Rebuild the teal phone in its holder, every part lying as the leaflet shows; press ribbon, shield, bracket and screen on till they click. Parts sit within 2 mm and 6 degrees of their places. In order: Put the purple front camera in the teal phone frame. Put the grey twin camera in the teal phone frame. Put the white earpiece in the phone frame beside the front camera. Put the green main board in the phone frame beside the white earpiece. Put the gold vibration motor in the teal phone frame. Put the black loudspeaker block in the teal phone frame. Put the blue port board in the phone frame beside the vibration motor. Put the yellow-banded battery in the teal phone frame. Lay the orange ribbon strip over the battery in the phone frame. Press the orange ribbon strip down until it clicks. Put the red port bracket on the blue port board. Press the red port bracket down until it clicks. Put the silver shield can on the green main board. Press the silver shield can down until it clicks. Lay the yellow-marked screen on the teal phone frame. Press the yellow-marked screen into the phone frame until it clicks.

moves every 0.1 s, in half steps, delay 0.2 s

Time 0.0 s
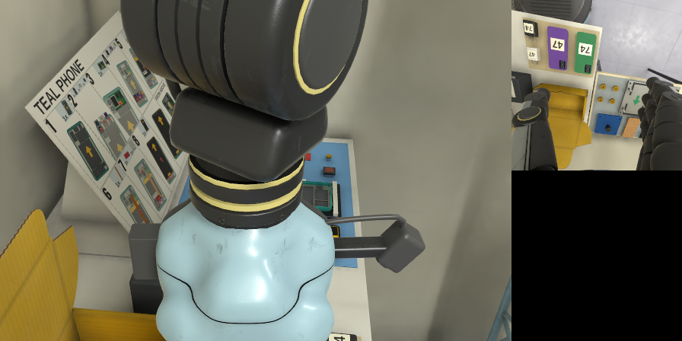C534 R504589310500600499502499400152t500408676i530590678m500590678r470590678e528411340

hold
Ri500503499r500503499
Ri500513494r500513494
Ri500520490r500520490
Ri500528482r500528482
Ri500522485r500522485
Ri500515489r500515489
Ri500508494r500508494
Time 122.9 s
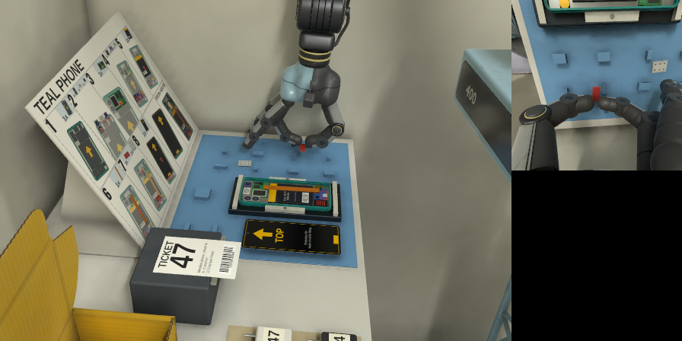C534 R528647496494600496402495520005t500484658i530607670m500512660r470609669e544465479

R492500485500580500500i500499500r500494503
R493500481500578500500
R495500482500578500500i500497501
R495500480500580500500i500497502
R498500479500580500500
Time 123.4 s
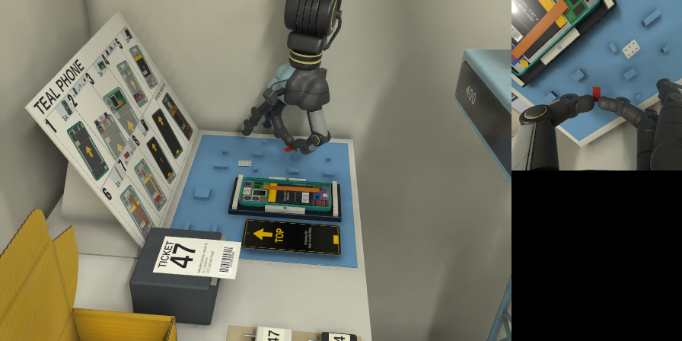C534 R524646492493600500435495576005t500484658i530603672m500512660r470601673e541464474

R500500479500576500500e537500531
R500500477500574500500e551504546
R502500478500576500500e547508545
R503500476500578500500e534508535
R503500474500580500500e522508525
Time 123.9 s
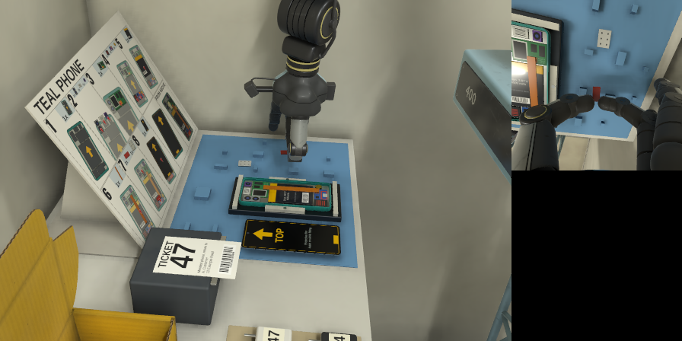C534 R523646486495600505503495600005t500484658i530600674m500512661r470600674e547464479

R504500472500580500500e513508518
R506500473500580500500e511508513
R508500471500578500500e505508510
R511500468500578500500e504508509
R511500468500580500500e502506507
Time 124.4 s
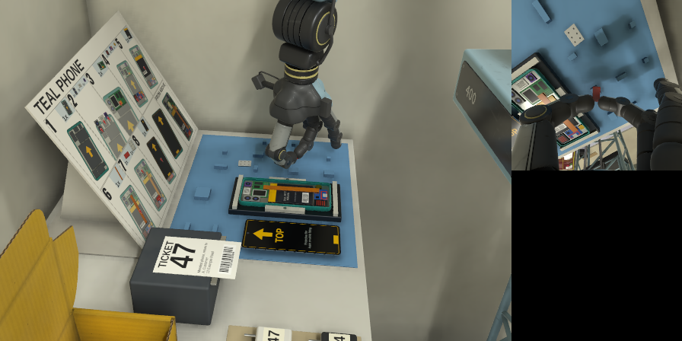C534 R524646479500600507569495572005t500484658i530600674m500512661r470600674e553466486

R513500468500580500500e502506507
R514500465500578500500e501506504
R525500449501558498500e497506503
R534500433500534500500e495508503
R538500432500514500500e496510507
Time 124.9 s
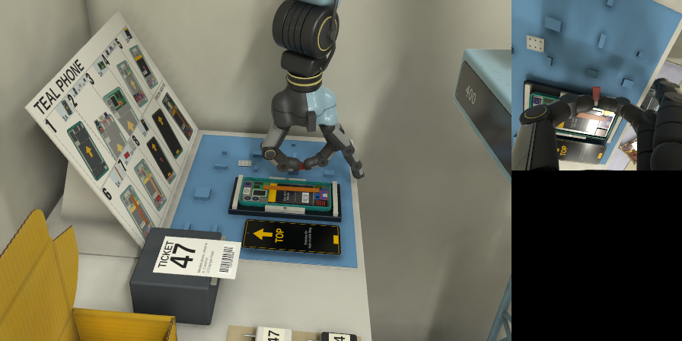C534 R528646471504600505600495508005t500484658i530600674m500512661r470600674e554467488

R534500439e499514512
R525506457
R513510475
R507508491
hold
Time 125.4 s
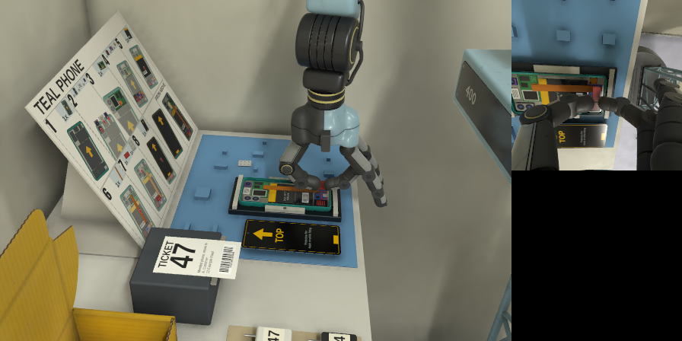C534 R536647455505600505600495492005t500484658i530600674m500512661r470600674e553471490

R500500500
R500500500500502500500
R500500500
hold
hold
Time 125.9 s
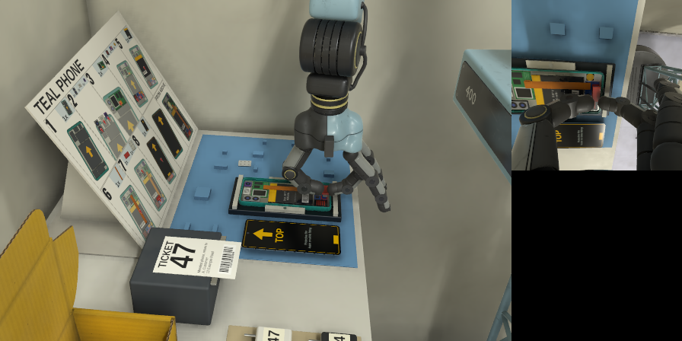C534 R537648454506600504599495491005t500484658i530600674m500512661r470600674e553472491

R499504498
R499508498502500501500
R499508498
hold
R501502498
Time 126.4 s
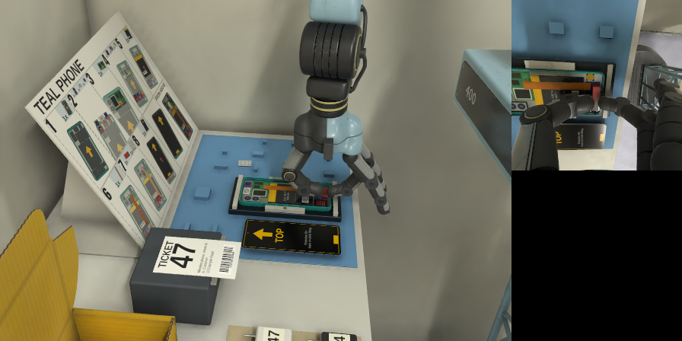C534 R537649454505600505599495491005t500484658i530600674m500512661r470600674e553474492

R500502500
hold
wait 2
Rt500502499m500497499
Rt500501500m500499500
Rt500499500m500501500
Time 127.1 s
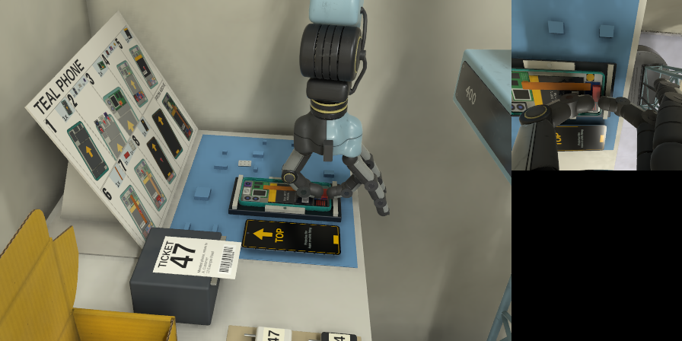C534 R537649454505600505599495491005t500484658i530600674m500512660r470600674e552475493

hold
Rt500498500m500502500
Rt500498500m500503500
Rt500497500m500505500
hold
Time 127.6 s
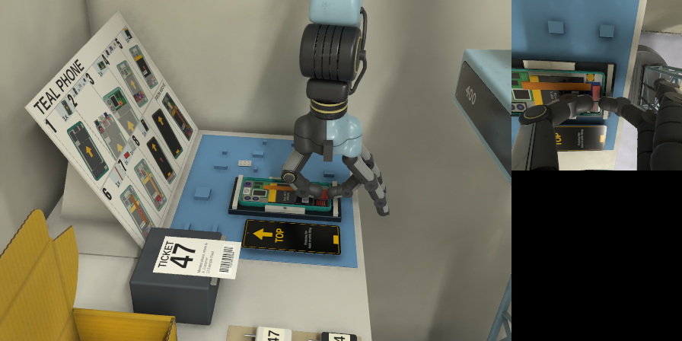C534 R537649454505600505599495491007t500483658i530600674m500513660r470600674e552475493

Rm500502500
hold
hold
Rm500500501
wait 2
R500490500
R500480500
R501484498i500509495m500501500r500509495
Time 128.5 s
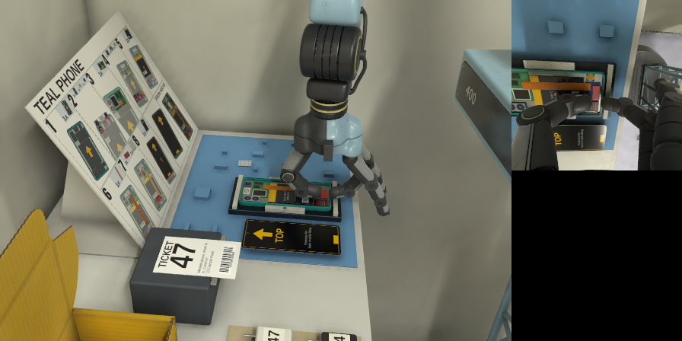C534 R537649454505600505599495491013t500480658i530600674m500516661r470600674e552475493

Ri500515490r500515491
R500500500i500519487m500500499r500519488
Rt500501500r500514490
R500498500500498500500t500502500i500512491m500497499r500511491
R499500502500490500500t500501500m500499500
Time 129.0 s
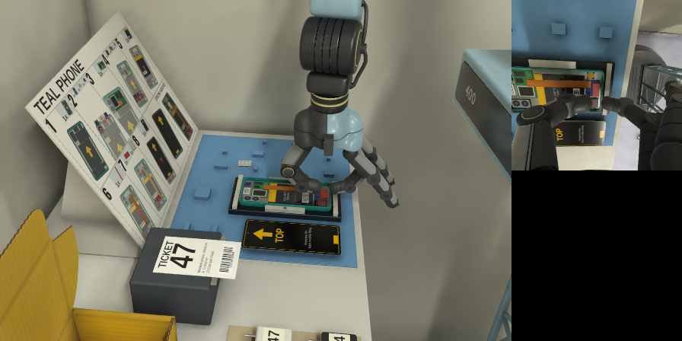C534 R537646454505600505599495491013t500480658i530616664m500517660r470617664e553471490

R499500502499480502500t500505498i500502498m500492497r500503497
R501500502498462501500t500501500i500501499m500499500r500504496
R503500503498446501500t500501499m500498499
R501500504498434501500t500507497i500500499m500490495r500502498
R499498504496428501500t500500501i500503497m500500501r500505495e490486478
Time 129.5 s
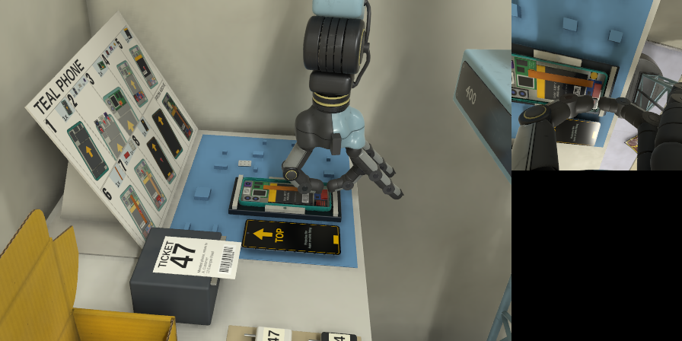C534 R537647454504600505599496512006t500483657i530622660m500512659r470619662e552470489

R500498506496426501500t500502500i500502498m500498500r500505496
R500500506496428501500t500499501i500505496m500505503r500505496
R500500506496428501500t500499501i500505496r500505496
R499500504496428499500i500505496r500504496
R501500504498430499500i500502498m500502501
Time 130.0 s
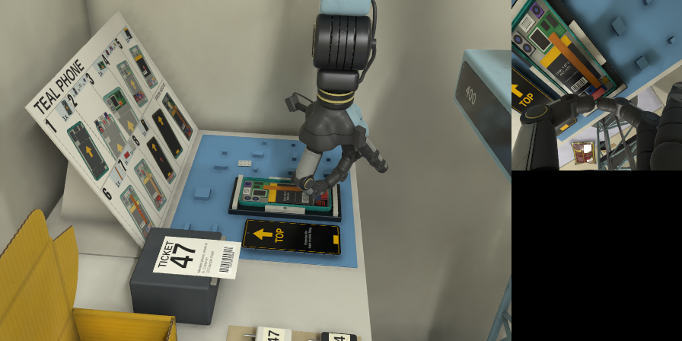C534 R537646456500600503571498571002t500485657i530622660m500511659r470622660e549466483

R501500504498434499500
R501500504499446498500r500504496
R499504504499458498500r500503497
R499510502498472499500
R502514501498486499500
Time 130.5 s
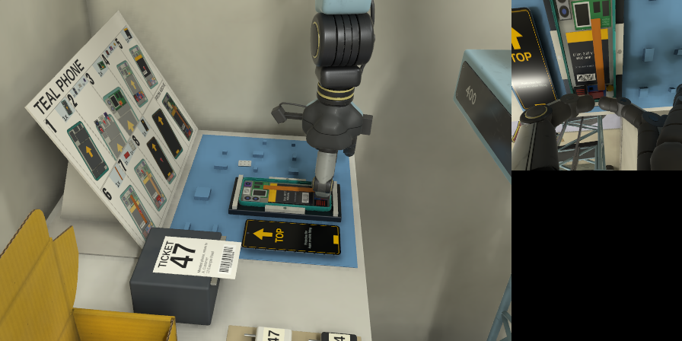C534 R537647457500600500520500598005t500485658i530625657m500513660r470621660e543464475

R501510502500496500500r500503497
R498504499
Rr500503497
R500500500500500500500r500503497
Rr500503497
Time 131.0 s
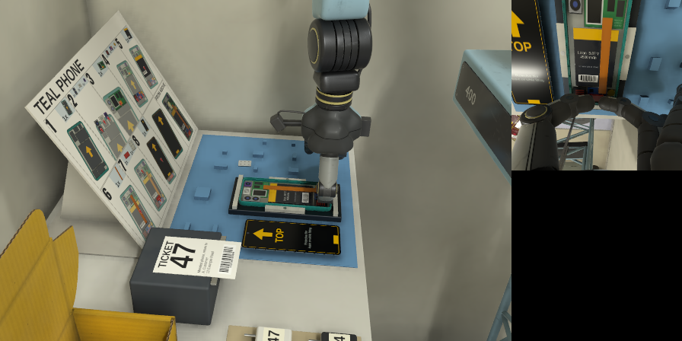C534 R537649457500600500510500600005t500485658i530625657m500513660r470619662e540466476

R500506500r500506494
R500512500
R500514500
R500516500
R500516500
R500516500t500502500i500497503m500495499r500504496
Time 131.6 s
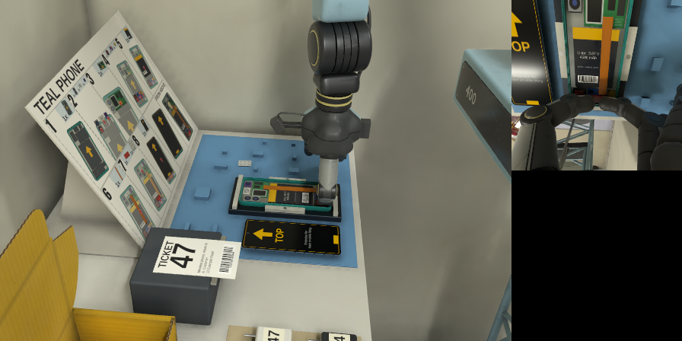C534 R537650457500600500509500600005t500485657i530625657m500513659r470619662e540467477

R500516500t500506498i500493506m500490496r500501499
Rt500510496i500493506m500484492r500497502
Rt500510496i500492506m500483492r500495504
Rt500507498i500492506m500490496r500495504
Rt500504500i500492506m500494498r500497502
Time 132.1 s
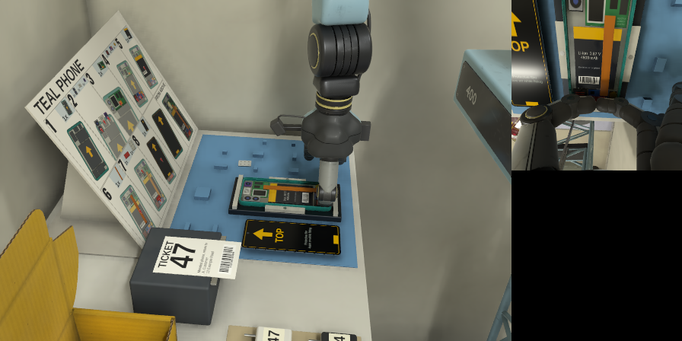C534 R537651456500600499509501600000t500488654i530619662m500507655r470616665e540468478

Rt500503501i500492505m500496500r500497502
Rt500502501i500493504m500498500r500498501
R499504502t500499502i500500499m500502502r500503498
R499496504t500493503i500511492m500509503r500510493
R497484503t500489504i500517488m500513504r500510492
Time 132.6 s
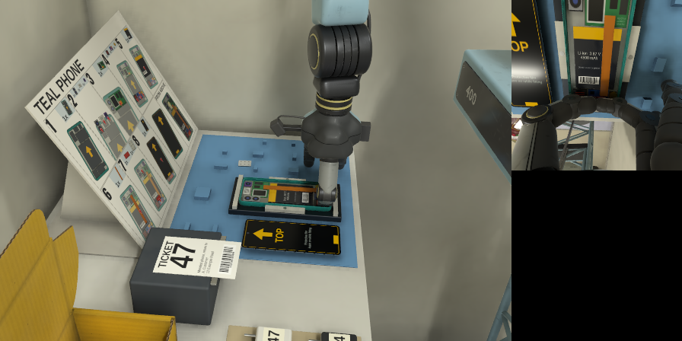C534 R537651456500600500509500600000t500489654i530608670m500507655r470609670e539468477

R491476508t500489503i500515489
R472476525500498500500t500493502r500505496
R447482547i500502498r500506495
R429490559501498498500
R423496565501496498500r500505496
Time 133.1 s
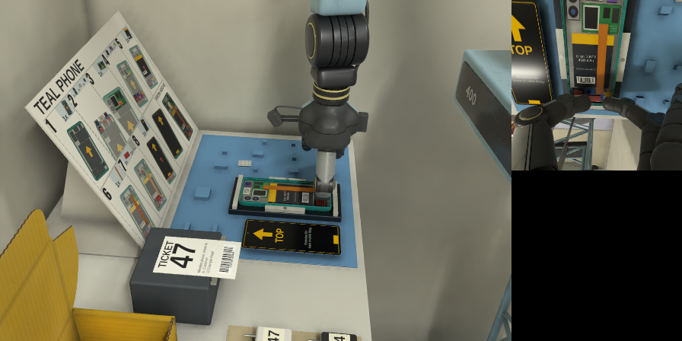C534 R534647459500600500509500600018t500478658i530624657m500519660r470614666e540463471

R420500569r500505496
R422500569502496501500
R425500566502496501500r500505495
R430502561502496501500
R439504551
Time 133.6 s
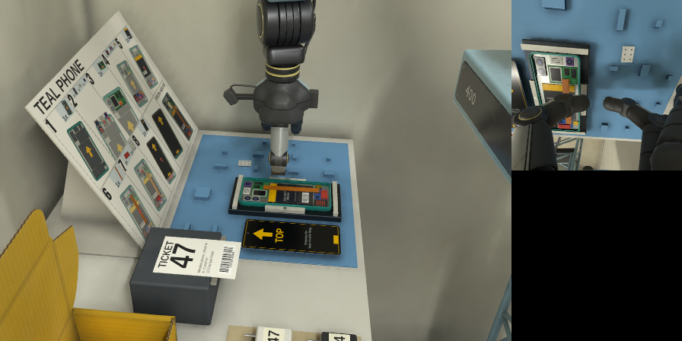C534 R514645476500600499506501600020t500477658i530624657m500520660r470621660e526463455

R455508539502498501500
R472514523
R489516509
R497512503
hold
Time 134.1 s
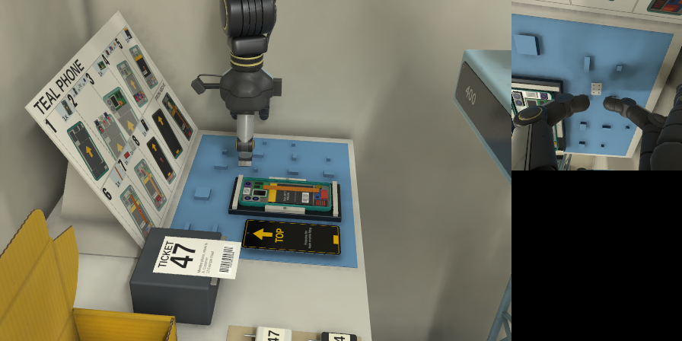C534 R500647488500600499504500600020t500477658i530624657m500520660r470624657e517470451

hold
hold
R501508498500498500500
R501518496
R501524496
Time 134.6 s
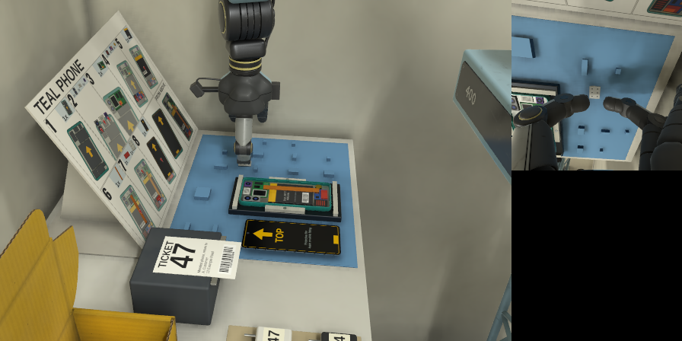C534 R500649489500600500504500600020t500477658i530624657m500520660r470625657e517471452

R501522496
R501518498
R501512498
hold
hold
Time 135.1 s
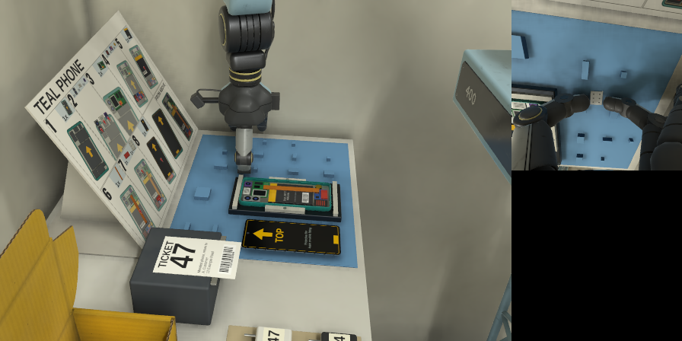C534 R500654488500600500503500600020t500477658i530624657m500520660r470625657e516475455

R500500500
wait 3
Rt500504500m500497500
Rt500505500m500495500
Rt500505500
Rt500504500m500495500
Rt500499500m500499500
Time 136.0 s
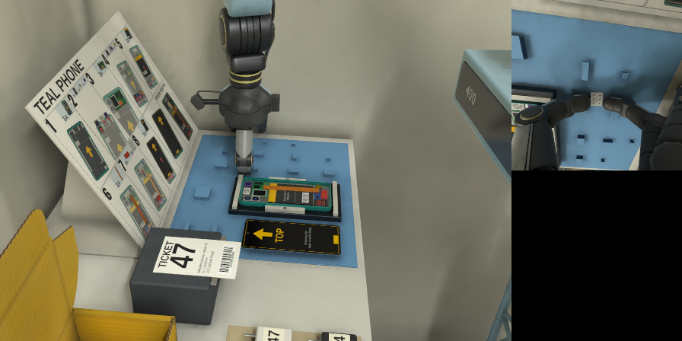C534 R500654488500600500503500600016t500479658i530624657m500518660r470625657e516475456

Rt500501498i500498502m500497498r500498502
Rt500502498i500493506m500495497r500494505
Rr500493506
Ri500492506m500495498r500492506
Rt500503498i500492506r500492506
Ri500492506r500492506
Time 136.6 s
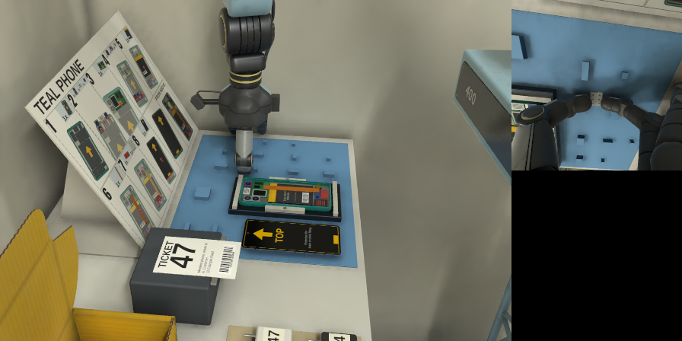C534 R500654488500600500503500600013t500480658i530620661m500516660r470620661e516475456

Ri500492505r500492505
R501502498i500492505r500492505
R501496498i500492505r500492505
R501484496
R502470484i500492505r500493504
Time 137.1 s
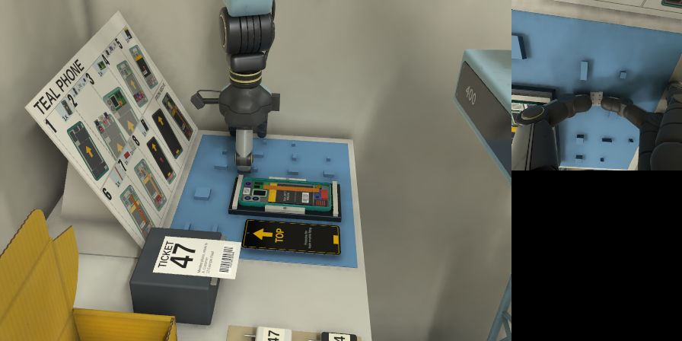C534 R500654488500600501503499600013t500480658i530614666m500516660r470612666e516475456

R507458467i500492505r500493504
R514460444500504500500i500492504r500494504
R521476421500506500500
R522490409500506500500
R521498412498506499500
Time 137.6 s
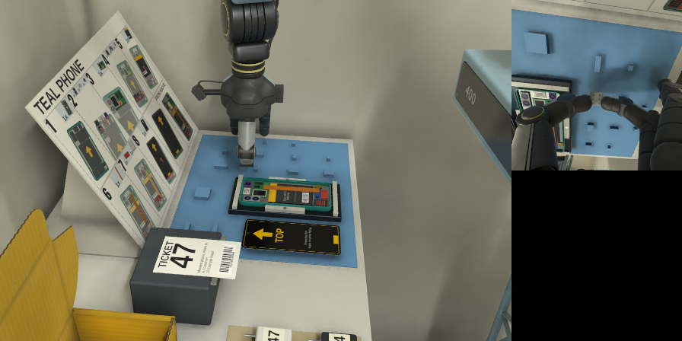C534 R502646481500600500504500600013t500480658i530603672m500516660r470603672e518468449

R520502424498504499500
R516506438
R510510457500502500500
R504516478
R502514492
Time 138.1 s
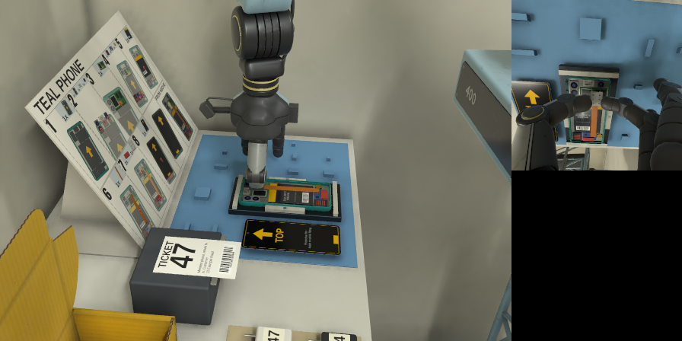C534 R507646460500600500508500600013t500480658i530599674m500516660r470600674e520463444

R501508498498500499500
hold
hold
hold
hold
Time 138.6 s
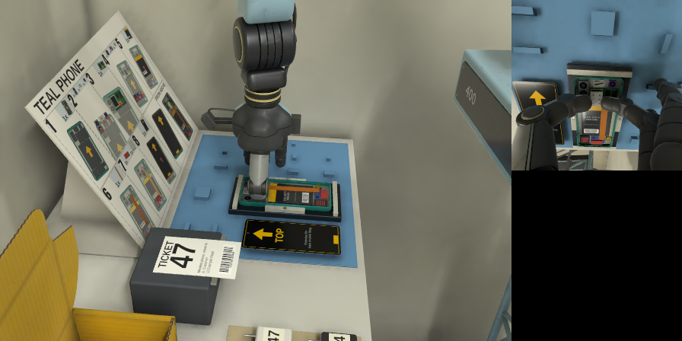C534 R508648457500600500509500600013t500480658i530599674m500516660r470600674e519465446

R500502500
R500506500
R500508500501500502500
hold
R500502500500500500500
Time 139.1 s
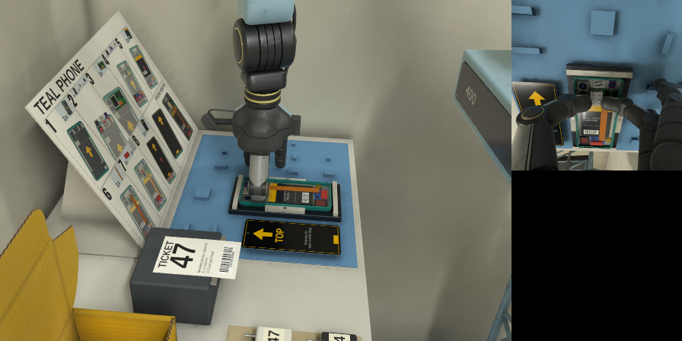C534 R508649457500600500509500600013t500480658i530599674m500516660r470600674e519465446

hold
hold
hold
hold
R500500500
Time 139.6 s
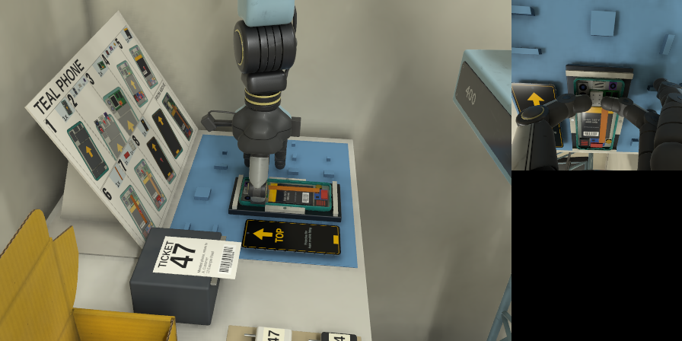C534 R508650457499600500509500600013t500480658i530599674m500516660r470600674e519466448

Rt500503499m500494497
hold
hold
hold
Rt500502499m500495497
Rt500501500m500498499
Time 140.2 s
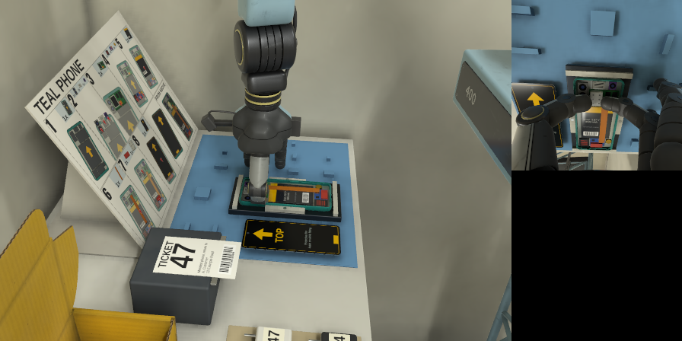C534 R508650457499600500509500600012t500480658i530599674m500516660r470600674e519466448

Rt500499500m500501500
hold
hold
Rt500498500m500502500
Rt500498500
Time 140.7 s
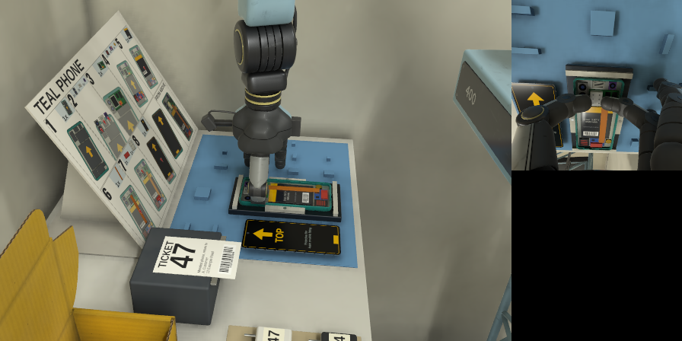C534 R508650457499600500509500600013t500480658i530599674m500516660r470600674e519466448

Rt500498500
Rt500498500
Rt500498500
hold
Rt500499500
Rt500501500
Rt500501500
Ri500507496m500501500r500507496
Ri500510494r500510494
Ri500510494r500510494
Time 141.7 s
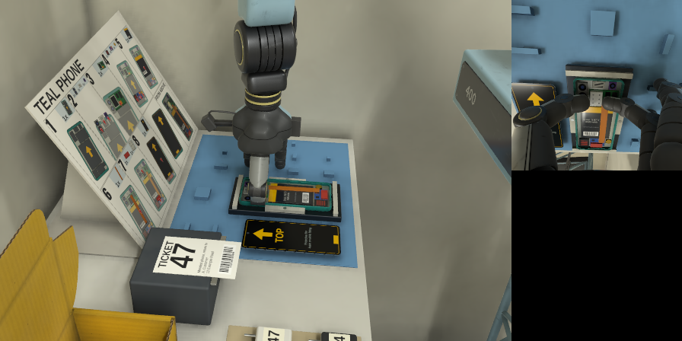C534 R508650457499600500509500600017t500478658i530599674m500518660r470600674e519466448

hold
hold
hold
R500490500i500501500
R500480500
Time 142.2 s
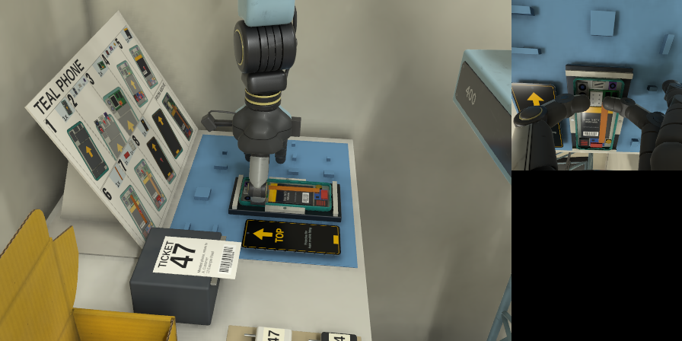C534 R508650457499600500509500600018t500478658i530610667m500519660r470611668e519466448

R500482500t500501500i500506496r500506496
Ri500509493r500510493
Ri500511492r500510492
Ri500508494r500508493
R501500498500498500500t500501500i500506495m500498500r500506495
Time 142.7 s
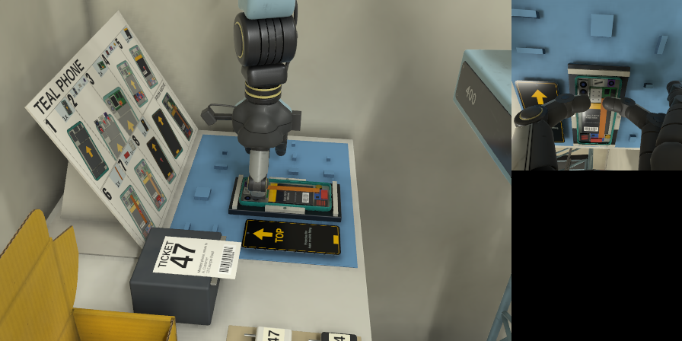C534 R508647457499600500509500600017t500479658i530617663m500519660r470618663e520463445

R500500500500490500500t500504500m500496500
R500500500500478500500t500504499i500499500m500493497r500499500
R502500501500462500500t500501500i500501499m500499500r500500499
R502500499500448500500t500502500m500499500r500501499
R502502499498446499500t500504498i500498502m500492497r500499501
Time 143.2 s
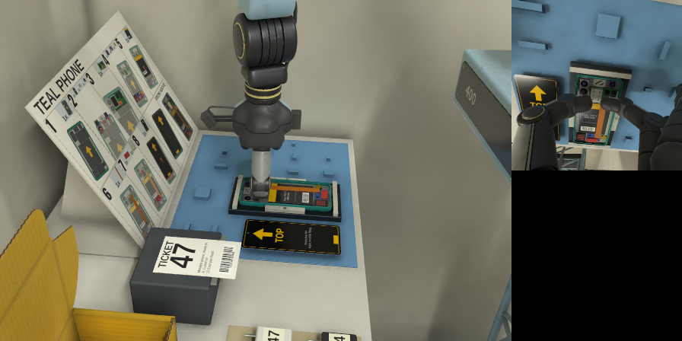C534 R508647457499600500498500600010t500482657i530623658m500514659r470623658e520463445

R502504499499454498500t500500501i500501500m500500501r500501500
R502510501501470498500t500501500i500500501m500498500
R500512500500484500500t500500501i500502499m500504502
R500508500
hold
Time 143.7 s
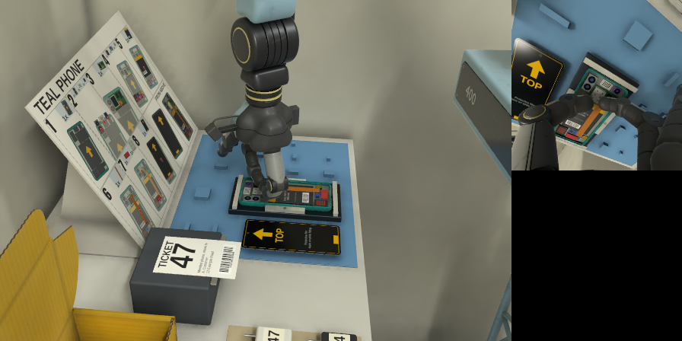C534 R508648457500600500460500592006t500483657i530625657m500512659r470625657e520464447

R498500499500500500500
hold
R500502500
R502506501
R500510500
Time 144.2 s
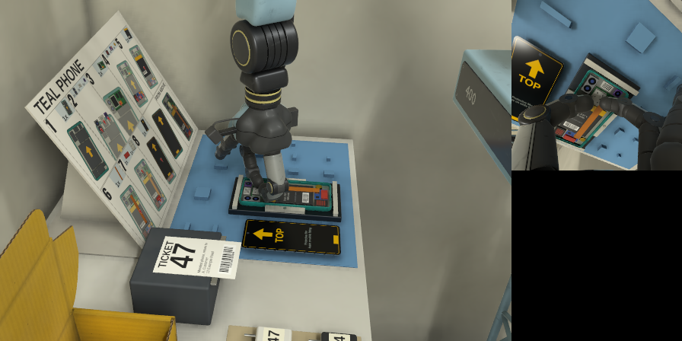C534 R508649457500600500458500591008t500483658i530625657m500514660r470625657e520465448

R500514500
R500516500
R500516500m500500502
R500518500t500501501i500499501m500498501
R500518500t500504499i500495504m500493498r500496503
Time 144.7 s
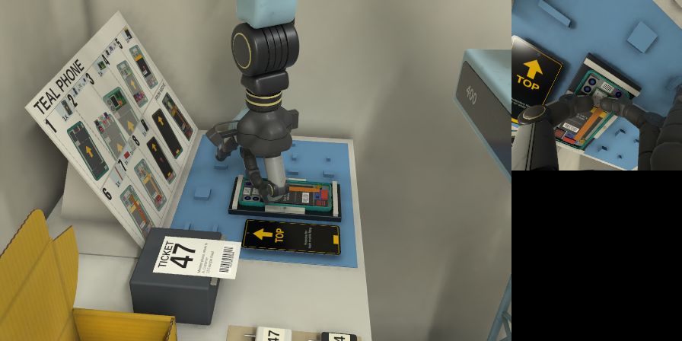C534 R508650457500600500458500591008t500483656i530625657m500515658r470625657e519466449

Rt500508498i500493506m500488495r500492506
Rt500510496i500493506m500484492r500492507
Ri500492506m500486494r500492506
Rt500496505i500506495m500508506r500506495
Rt500495506m500509506r500506495
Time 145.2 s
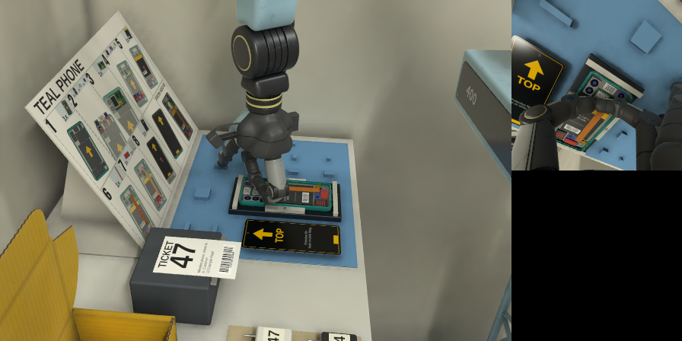C534 R508651456500600499458501591000t500487654i530618663m500506654r470618663e519467450

Rt500494506m500510505r500507494
R499506504t500490507m500514506r500505496
R499496504t500484507m500519506r500504496
R500484500502496501500t500479507m500523505
R503474497502488501500t500476505m500524503
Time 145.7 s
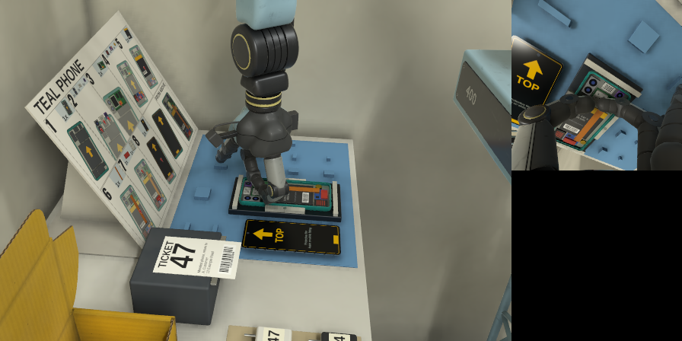C534 R508650457500600500458500591006t500484656i530624657m500513657r470622660e519467450

R507470498500466500500t500481500m500514500
R511472499501444498500t500491500m500507502
R515484498501430498500t500495505m500504507
R514492496501424498500m500504508
R514498494501422498500t500499505
